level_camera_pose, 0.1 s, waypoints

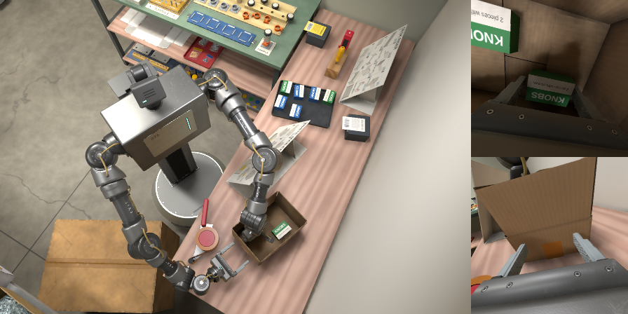R -16 1477 151, 75 23 62, 64 0 -77, 90. L 54 1524 251, 0 100 0, -78 0 -62, 90. Base. Camera 2342, -2 92 38, 100 2 0
R496869288575523562564500423090 L513881313500600500422500438090 B500500500

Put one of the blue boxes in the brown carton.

R496869288575522563564501423090 L513869313500600500422499438090 B501500500
